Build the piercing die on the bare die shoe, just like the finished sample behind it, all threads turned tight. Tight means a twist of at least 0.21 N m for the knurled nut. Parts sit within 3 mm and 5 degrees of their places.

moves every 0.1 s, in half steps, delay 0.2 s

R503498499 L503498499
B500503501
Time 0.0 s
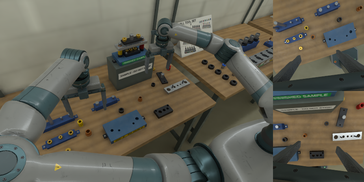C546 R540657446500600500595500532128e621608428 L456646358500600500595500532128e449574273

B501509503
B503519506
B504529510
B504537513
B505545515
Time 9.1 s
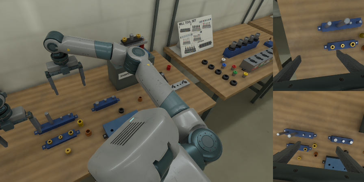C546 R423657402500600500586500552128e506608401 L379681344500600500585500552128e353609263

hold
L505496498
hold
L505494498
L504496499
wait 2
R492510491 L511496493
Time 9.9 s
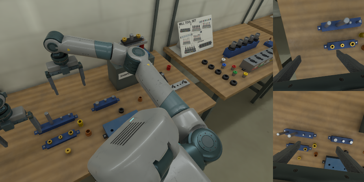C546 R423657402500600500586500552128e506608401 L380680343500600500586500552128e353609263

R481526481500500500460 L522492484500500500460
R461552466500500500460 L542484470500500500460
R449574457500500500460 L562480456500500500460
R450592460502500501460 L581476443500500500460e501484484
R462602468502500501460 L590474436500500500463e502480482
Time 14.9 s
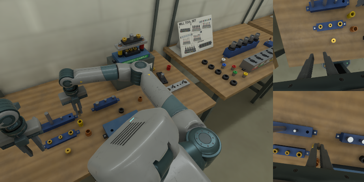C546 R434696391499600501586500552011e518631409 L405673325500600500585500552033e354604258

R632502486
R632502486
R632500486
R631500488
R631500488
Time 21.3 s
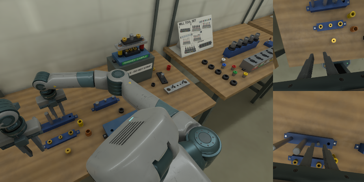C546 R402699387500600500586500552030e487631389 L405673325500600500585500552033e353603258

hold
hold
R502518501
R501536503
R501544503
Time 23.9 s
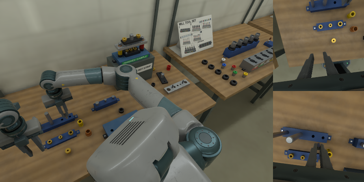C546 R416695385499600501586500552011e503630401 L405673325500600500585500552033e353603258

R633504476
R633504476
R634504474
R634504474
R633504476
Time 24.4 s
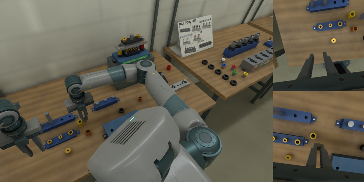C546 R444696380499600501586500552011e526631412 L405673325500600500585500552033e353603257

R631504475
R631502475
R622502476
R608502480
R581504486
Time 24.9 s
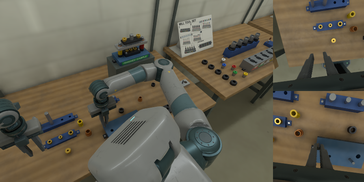C546 R472697374499600501586500552011e548633417 L405673325500600500585500552033e353603257

R554502489
hold
R511500498
hold
hold
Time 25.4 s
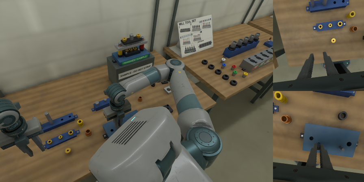C546 R486697372500600500586500552011e557634417 L405673325500600500585500552033e353603258

R503498499
hold
R503506499
R503514499
R503520499
R503522499
R503524499
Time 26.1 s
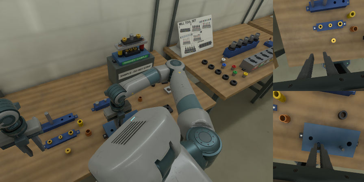C546 R486700372500600500586500552011e557635417 L405673325500600500585500552033e353603258

R503524499
hold
hold
hold
R503504499500500500511 L497500509
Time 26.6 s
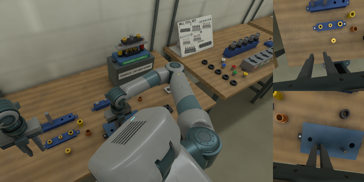C546 R486703372500600500586500552011e558638417 L405673325500600500585500552033e353603258

R503502499 L488502523
R503490499 L474504546
R503474499 L463506565
R504458499500504500500 L452510585
R508452503500512500500 L443512599
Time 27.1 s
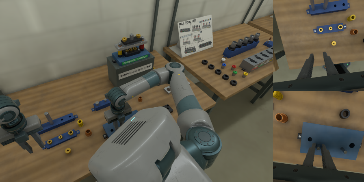C546 R486702372500600500586500552022e558637417 L401674332500600500586500552033e354604261

R516460510500530500500 L438512606e511510567
R527476514500548500500e533482503 L438512608e515506573
R536490519500568500500e546490501 L438512608e518506576
R543496523500582500500e558494499 L438510608e520506577
R547500524500588500500 L443510599
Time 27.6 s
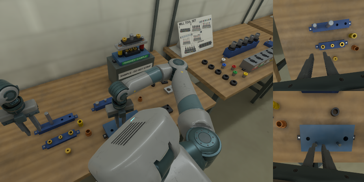C546 R490695374500600500596500528022e562632418 L388677354501600499585500552033e356606276

R548500525500590500500 L449510588
R547498524500592500500 L463506565
R547498524500592500500 L475504542
R547498524500592500500 L488500521
R547500524500592500540e559496488
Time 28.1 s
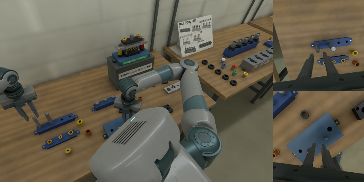C546 R500695380500600500592500460022e576633416 L378680372501600499585500552033e360608289

R547504524500592500540
R546506526502592501540 L501498498
R546506526500590500523
R546508526500590500500
R547508524500592500500
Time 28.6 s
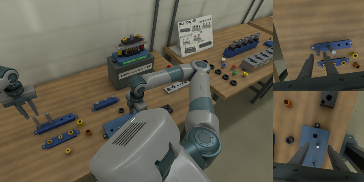C546 R510696385500600500544500410080e590633413 L377680373500600500585500552033e361609290

R547508524501592498500e557502482
R547508524501592498500e553500480
R545508524501590498500e553498480
R545508524502590501500
R545508524502592501500
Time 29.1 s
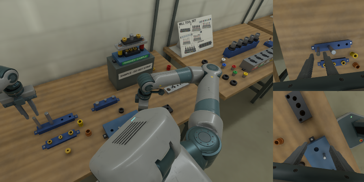C546 R520699391500600500476500403081e603633409 L377680373500600500585500552033e361608290

R547506524502592501500
R547508524500592500500
R547508524500590500500
R546508526501590498500e544498475
R544506526501592498500e542494476
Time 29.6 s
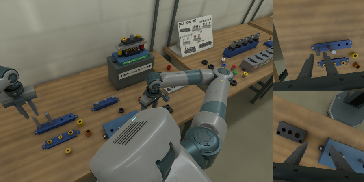C546 R530701397500600500419499442081e615634402 L377680373500600500585500552033e361608290

R545506524501592498500e540492476
R545508524500592500500
R547506524500590500500
R547508524502590501500
R544508526503590499500
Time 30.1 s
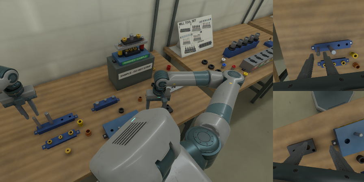C546 R540703403500600499400500508081e625633396 L377679373500600500585500552033e361608290

R544508526501592498500
R545506524500590500500
R541506522500584500500
R538506519500576500500
R529504514501556498500
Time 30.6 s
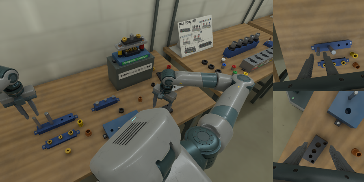C546 R550705408500600499428500570081e633633389 L377680373500600500585500552033e361608290

R520502509501538498500
hold
R503500499502508501500
hold
hold
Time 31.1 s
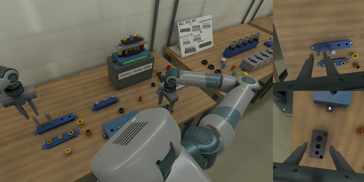C546 R554706411500600500451500587081e636633387 L377680373500600500585500552033e361608290

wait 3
R499496497 L499498497
L497498497
hold
R499498497
hold
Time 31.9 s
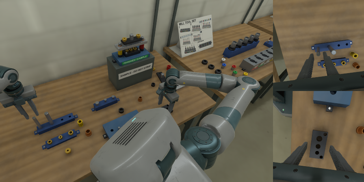C546 R554706411500600500451500587081e636633386 L377679373500600500585500552033e361608290

hold
R501510498
R501520496498500499500
R501530496
R501532498
R501528498
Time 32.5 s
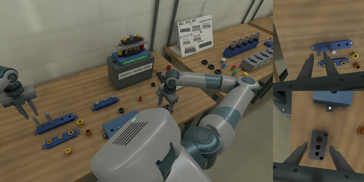C546 R554709411500600499451501587081e636633387 L377679373500600500585500552033e361608290

R501520498
R501510498
hold
hold
R499498497503500499460
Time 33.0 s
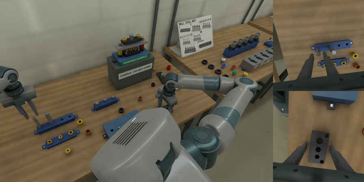C546 R554713411500600499451501587081e635635387 L377680373500600500585500552033e361608290

R499498497501500498460
R499498497500500500460
R499498497500500500490
R499498497500500500490
R501498498500500500490
hold
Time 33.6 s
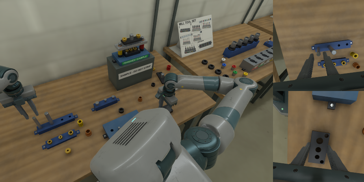C546 R554713411500600500451500587058e635635387 L377680373500600500585500552033e361608290

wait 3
R497486497500496500500e494492506
R492468493500488500500
R479438488500470500500
R464410481500450500500
R450400474500430500500
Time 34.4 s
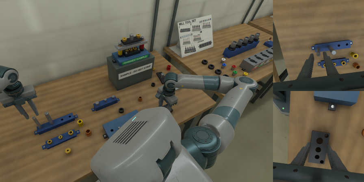C546 R553710410501600499445501583058e635633388 L377680374500600500585500552033e360608290

R443412470500416500500
R437440468500408500500
R437466468499406502500e443494544
R438484466499406502500e439498542
R438490466499406502500e440498541 L499498496
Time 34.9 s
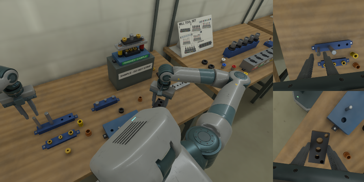C546 R541695404501600500407501536058e625631396 L377680373500600500585500552033e360608290

R438492466502408501500
R438492466502408501500
R438494466500406500500
R438494466499406502500
R435494467499406502500e425506533
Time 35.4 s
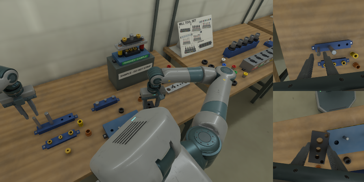C546 R528695398501600500406501465058e612632405 L377680373500600500585500552033e360608289

R438494466499408502500e424500531
R438492466500406500500e424500531
R438492466500406500500e423500528
R437492468500406500500e421502526
R437494468500408500500e418504523
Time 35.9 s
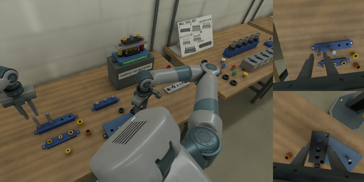C546 R514695391500600500453500412058e595633412 L377680373500600500585500552033e360608289

R438494466500408500500e417504520
R440494467500408500500e418502516
R443494468500412500500e428504513
R448494472499420502500e432498508
R462494476499438502500
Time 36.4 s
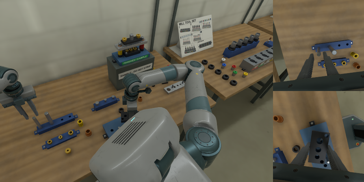C546 R500695385500600500522500402058e578634416 L377680373500600500585500552033e360608289

R474494483500458500500
R486490491500478500500
hold
hold
hold
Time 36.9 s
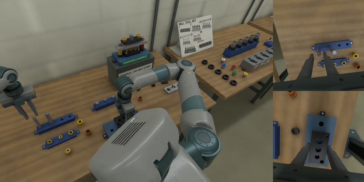C546 R494695382500600500551500414058e570634417 L376680373500600500585500552033e360609289

hold
hold
hold
R503494499
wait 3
R501500496502498501500
R501506496
R501514496
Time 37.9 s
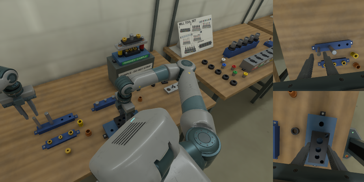C546 R494696382500600500551500414058e570634417 L377680373500600500585500552033e360609289

R503518497
R503528497
R503536497
R501532496
R501522498
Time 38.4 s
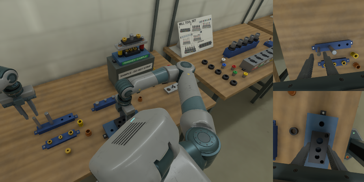C546 R494701381500600500552500414058e571638417 L377680373500600500585500552033e360609289

hold
hold
hold
R503500497500500500510 L503516497
R503500499500500500506 L505534498
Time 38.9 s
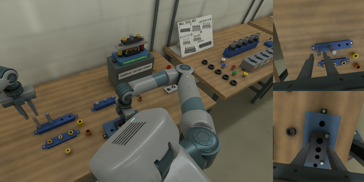C546 R494706382500600500552501414058e571641416 L377680373500600500585500552033e360609289

L505548498e498522506
R501500498 L503552499e499520508
L501544498e499522508
L503532499e500518506
L503516499
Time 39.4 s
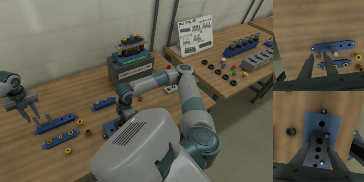C546 R494706381500600500552500414064e571640416 L377688373500600500585500552033e360612290

L501506498
hold
L501498498502500501467
hold
hold
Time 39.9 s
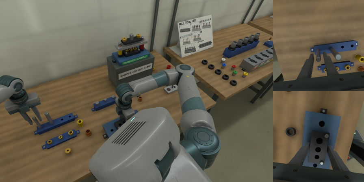C546 R494706381500600500552500414064e571640416 L377692373500600500585500552032e360614290

hold
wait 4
L504496499
hold
hold
hold
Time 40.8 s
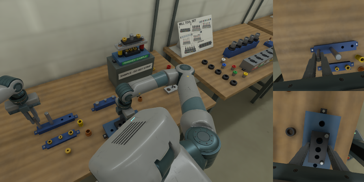C546 R494706381500600500552500414064e571640416 L377692373500600500585500552015e360614290

R503486499 L503484499
R502474501 L503470499
R510454508 L504448499
R519444519 L509434499
R539448541 L528438497
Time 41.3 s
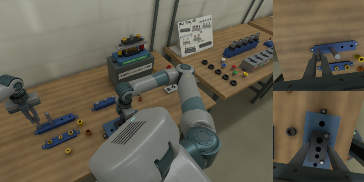C546 R494703382500600500552500414064e572638417 L377689373500600500585500552015e360612290

R554466563 L552456497
R567482582e597482483 L584478497e514482526
R573494595500500500483 L608492499e519484536
R575500602 L623500500e524486546
R576506604 L630502498e527492551
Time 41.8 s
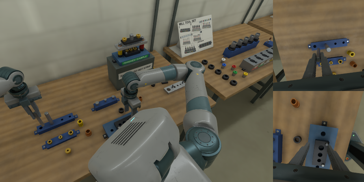C546 R504695394499600500552500414063e589633414 L387679373500600501585500552015e362607292

R571510607 L632502497e531492557
R569514608 L633502495e536490561
R564516609 L633502495
R562516610 L632502497
R557516612 L632502497
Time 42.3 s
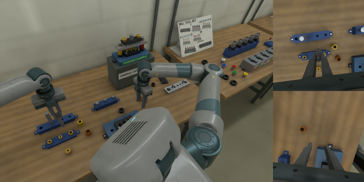C546 R520698417499600500552500414047e606633407 L416680373499600501585500552015e369604304

R554516614 L630504496
R551518617 L631504494e563490575
R546518617 L631502494e571492577
R542516618503500499500 L631502494e577492577
R540516617 L630502496e580494574
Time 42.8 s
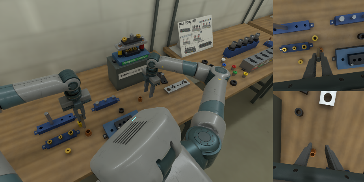C546 R533702443499600499552500414047e610634406 L445682372499600500585500552015e382601320

R534516609 L620502497e580494568
R528514598 L607502497
R517508574503500499500 L580500496
R509504548 L553500495
R503500522 L527498496
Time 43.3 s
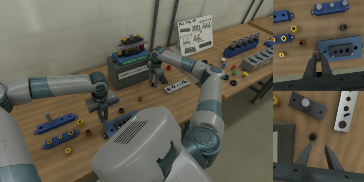C546 R542706467500600499552499414047e603635409 L472683372499600500585500552015e399600334

hold
hold
hold
hold
hold
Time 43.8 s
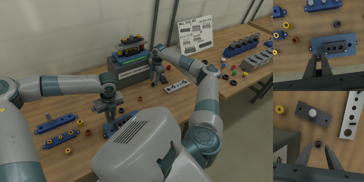C546 R543707472500600500552500414047e601636409 L477683371500600500585500552015e401600335

hold
R497496497 L498498495
hold
R496496499
R497496497
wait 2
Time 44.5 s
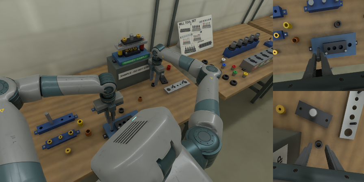C546 R542707472500600500552500414047e601636410 L476683371500600500585500552015e401600335

L499496497
L499500497
L499506496
L501514496498500499500
L501520496
L501524498
L499524496
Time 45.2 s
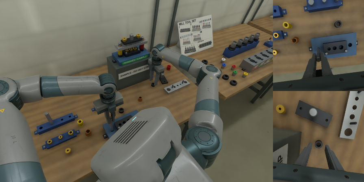C546 R542707472500600500552500414047e601636409 L476685371500600500585500552015e401602336

L499524496
L499520496
L499514497
L499506497
hold
